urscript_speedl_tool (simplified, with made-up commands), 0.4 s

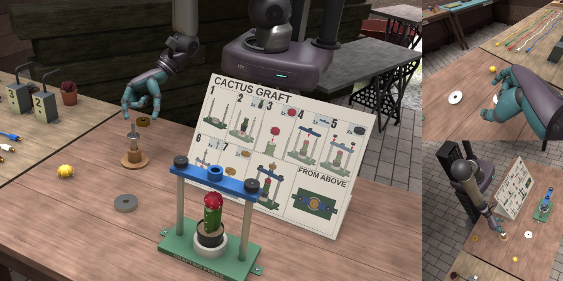R -161 498 921, 2 76 -65, -100 3 0, 38, tips 15 10 124, 15 83 125, 6 43 74, -10 40 66, -21 39 59. Base. Camera 1479, 3 52 85, 100 -5 0

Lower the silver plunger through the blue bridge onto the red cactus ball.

speedl(in_tool([-0.080, 0.050, -0.031, 0.05, 0.15, -0.11]), a=5)
rq_move(154)
set_thumb([0.000, 0.000, 0.000])
set_index([0.000, 0.000, 0.000])
set_middle([0.000, 0.000, 0.000])
set_ring([0.000, 0.000, 0.000])
set_little([0.000, 0.000, 0.000])
set_base([0.000, 0.000, 0.000])
